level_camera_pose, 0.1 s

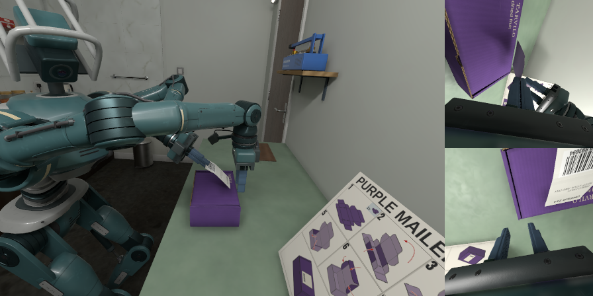R 67 311 521, 0 100 0, -5 0 100, 36. L -43 295 619, 83 50 -26, 52 -85 2, 0. Base. Camera 469, 2 36 93, 100 -5 0
R517578380500600500495500600036 L489574405583550474552415502000 B500500500

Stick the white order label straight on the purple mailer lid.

L489575404583550474552415502000
